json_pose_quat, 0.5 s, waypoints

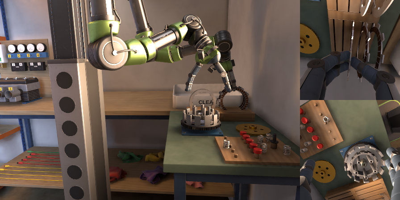R 404 -52 1042, 0 -11 -99, -94 34 -4, 126, tips 0 -75 146, 12 74 147, -12 74 147. L 548 207 996, 25 -3 -97, 0 100 -3, 0, tips 0 7 144, 12 -7 146, -12 -7 146. Base. Camera 296 -873 1167, -13 97 -20, 99 12 -3
{"right": {"position": [0.404, -0.052, 1.042], "rotation": [0.031, 0.575, -0.816, 0.044], "gripper": 0.126, "thumb": [0.000, -0.075, 0.146], "index": [0.012, 0.074, 0.147], "middle": [-0.012, 0.074, 0.147]}, "left": {"position": [0.548, 0.207, 0.996], "rotation": [0.128, 0.000, 0.992, -0.015], "gripper": 0.000, "thumb": [0.000, 0.007, 0.144], "index": [0.012, -0.007, 0.146], "middle": [-0.012, -0.007, 0.146]}, "base": [0.000, 0.000, 0.000]}

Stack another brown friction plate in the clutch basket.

{"right": {"position": [0.403, -0.052, 1.043], "rotation": [0.031, 0.575, -0.816, 0.046]}, "left": {"position": [0.539, 0.201, 1.055], "rotation": [0.138, -0.023, 0.989, -0.056], "thumb": [0.000, -0.015, 0.131], "index": [0.012, 0.011, 0.137], "middle": [-0.012, 0.012, 0.136]}}
